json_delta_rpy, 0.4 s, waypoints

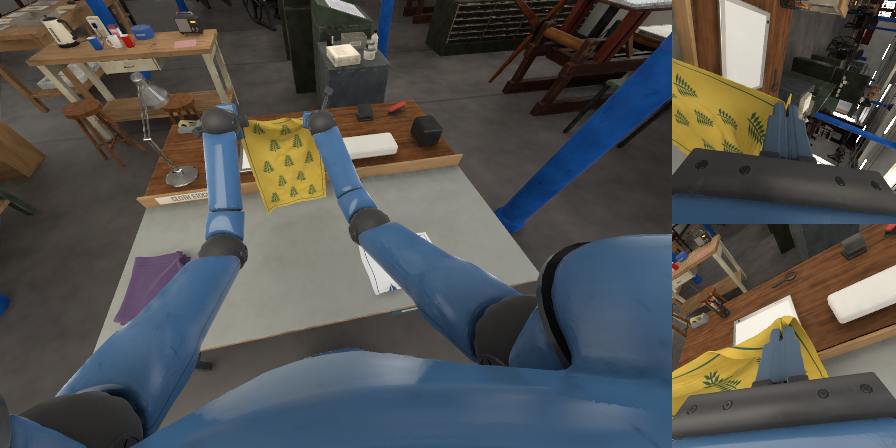R 879 -91 1298, 90 0 -45, -12 -97 -23, 2. L 858 166 1334, 88 0 -48, 48 0 88, 3. Base. Head -11 55. Camera 102 -14 1751, 56 -11 -82, -20 -98 0

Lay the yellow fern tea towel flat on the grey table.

{"right": {"position": {"x": 4.9, "y": -1.0, "z": -25.0}, "rotation": {"roll": 0.0, "pitch": -0.3, "yaw": 0.2}, "grip": 0.00}, "left": {"position": {"x": 30.4, "y": -1.0, "z": -20.0}, "rotation": {"roll": -0.3, "pitch": -4.1, "yaw": 0.0}, "grip": 0.06}}
